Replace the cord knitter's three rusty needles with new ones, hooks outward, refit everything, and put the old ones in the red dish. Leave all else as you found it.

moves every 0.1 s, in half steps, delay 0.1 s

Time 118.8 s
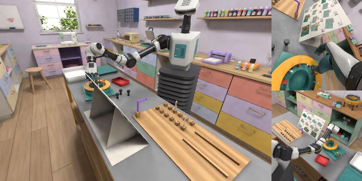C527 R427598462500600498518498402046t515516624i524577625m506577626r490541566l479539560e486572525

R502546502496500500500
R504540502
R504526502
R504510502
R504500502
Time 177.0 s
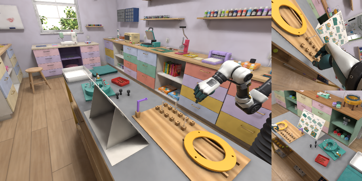C527 R587596406476594526416494446004t515533625i515561625m506544574r490540566l479539559e670608417

R492496502498516498500
R482494506494534496500
R472494508490550496500
R464494512486564498500
R460492514484570498500
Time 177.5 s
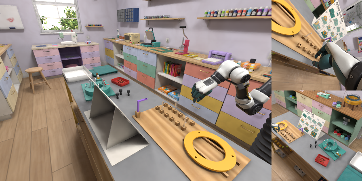C527 R581596408488596525403494477004t515533625i516561625m506544574r490540566l479539559e666605410

R458492516484572500500
R460492516486572502500
R462494514486572504500
R462492514486572506500
R462494516488572508500
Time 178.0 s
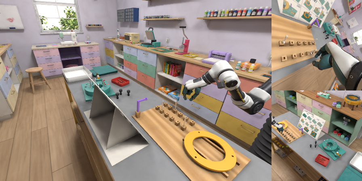C527 R572595412499599515407494536004t515533625i515561625m506544574r490540566l479539559e656596404

R462494516488572510500
R466494514490566512500
R474492512492554510500
R482494508496538508500
R492494504498520504500
